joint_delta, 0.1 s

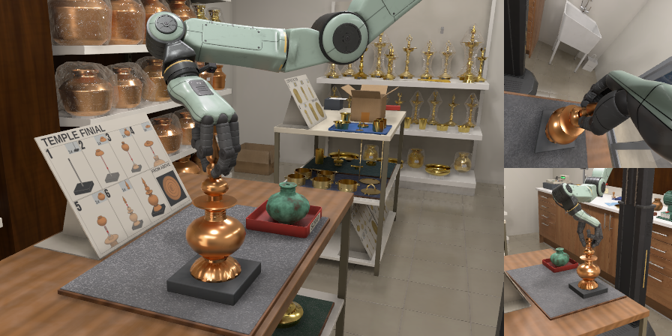R joints -29 45 52 34 -114 -111, 539 363 251, 0 0 -100, -86 51 0, 20, tips 20 34 149, 31 73 150, 8 74 150, -13 49 76. Torso joints 824. Camera 204 1152 476, 30 -92 -26, -95 -32 1

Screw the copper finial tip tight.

R515454587530533626485t501509498i499495499m500495498r500500497
